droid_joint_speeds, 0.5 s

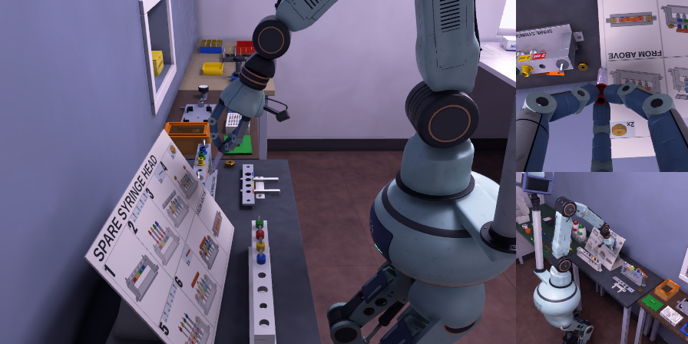R joints 6 -1 129 5 21 -60, 424 -39 1035, 40 -2 -92, 59 78 23, 6, tips 0 -12 146, 9 5 146, -9 5 146. Torso joints 273. Base. Camera 401 823 1452, -5 -87 -49, -100 5 1

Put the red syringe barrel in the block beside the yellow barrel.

[0.37, 0.51, -0.77, 0.03, 0.68, -0.28, 1.00, 0.000, 0.000, 0.000, 0.000, 0.000, 0.000, 0.000, 0.000, 0.000, 0.000, 0.000, 0.000, 0.000]
